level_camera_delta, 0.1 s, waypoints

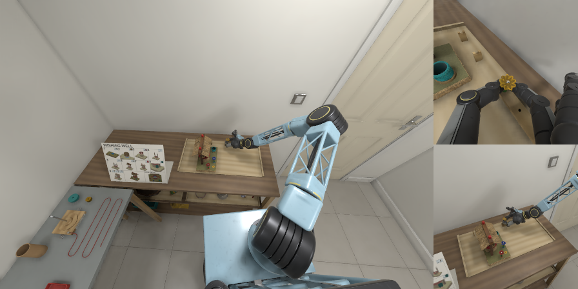R 96 936 824, -55 60 58, 69 -7 72, 0, tips 0 -12 175, 30 119 162, 0 11 178, -30 119 162. Camera 998, 0 76 64, 100 0 0

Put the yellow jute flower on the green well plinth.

R500485499500500500501t500509497i500490508m500486494r500490507
